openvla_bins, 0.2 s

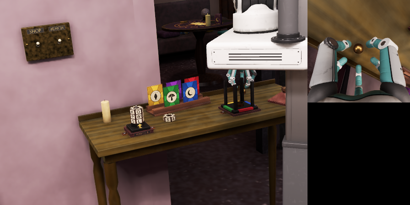R 439 -93 2139, 9 95 29, -99 10 -4, 70, tips 0 -43 147, 41 -13 146, 25 35 147, -26 34 146, -41 -13 147. Base. Camera 632, -9 -95 -29

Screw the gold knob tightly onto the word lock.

129 138 130 128 130 128 101 128 133 128 125 129 128 126 125 128 130 126 128 132 129 128 128 128 128
